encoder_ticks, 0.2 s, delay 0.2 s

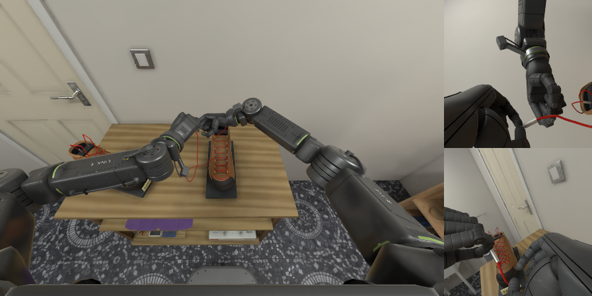R joints 62 16 -65 62 125 -58 -2, 541 82 305, -63 65 -42, 71 70 0, 6, tips 14 26 90, 15 53 92, 5 36 62, -8 34 55, -18 33 50. L joints 60 51 -79 131 -13 -62 42, 536 108 351, 81 18 -56, -50 70 -51, 0, tips 15 -31 90, 16 -43 92, 6 -37 55, -8 -35 49, -18 -35 44. Torso joints 853. Base. Head 0 50. Camera 132 1 719, 64 0 -77, 0 -100 0
2753,2232,1309,2753,3467,1393,2025,6,14,26,90,15,53,92,5,36,62,-8,34,55,-18,33,50,2725,2630,1147,3543,1900,1338,2522,0,15,-31,90,16,-43,92,6,-37,55,-8,-35,49,-18,-35,44,853,0,0,2048,2049,2618

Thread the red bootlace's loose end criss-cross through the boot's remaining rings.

2753,2232,1309,2753,3467,1393,2025,6,14,25,90,15,52,92,5,36,62,-8,34,55,-17,33,49,2725,2630,1147,3543,1900,1338,2522,0,15,-36,88,17,-39,89,6,-37,55,-8,-35,49,-18,-34,44,853,0,0,2048,2048,2617
